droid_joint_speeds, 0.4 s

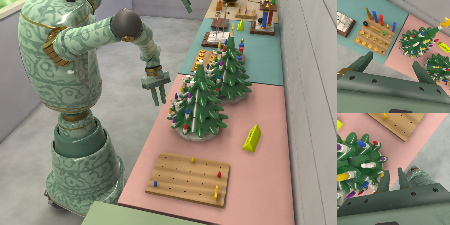R joints 131 29 -141 125 105 -73 168, 428 -224 169, 16 -26 -95, -86 -50 0, 23. L joints 132 50 -107 95 118 -87 67, 599 279 403, 50 -4 -87, -6 -100 1, 110. Torso joints 289. Base. Camera 399 -1304 901, 5 81 -59, 100 -6 -1

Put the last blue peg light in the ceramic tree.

[-0.44, 1.28, 0.25, 0.25, -0.70, -0.48, -0.87, 0.76, -0.03, 0.01, 0.04, 0.00, -0.01, -0.03, 0.01, 0.00, 0.001, 0.000, 0.000, 0.000]
